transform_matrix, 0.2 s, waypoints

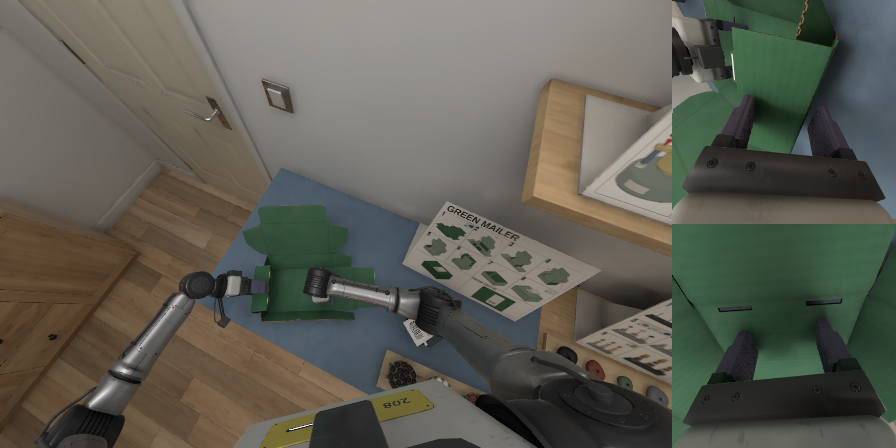R 300 26 15, 0 0 -100, -100 6 0, 70. L 338 233 90, -12 -69 -72, 12 71 -70, 64. Base. Head -12 69. Camera 215 -11 852, 36 -7 -93, -20 -98 0
right matrix: -0.062 -0.998 0.001 0.300 -0.998 0.062 0.003 0.026 -0.003 -0.001 -1.000 0.015; gripper: 0.070
left matrix: -0.985 0.121 -0.119 0.338 0.170 0.706 -0.688 0.233 0.001 -0.698 -0.716 0.090; gripper: 0.064
base: 0.000 0.000 0.000
head: -0.201 1.200

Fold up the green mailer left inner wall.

right matrix: -0.064 -0.998 0.000 0.297 -0.998 0.064 -0.002 0.023 0.002 0.000 -1.000 0.001
left matrix: -0.986 0.128 -0.111 0.330 0.170 0.750 -0.639 0.195 0.002 -0.649 -0.761 0.086; gripper: 0.065
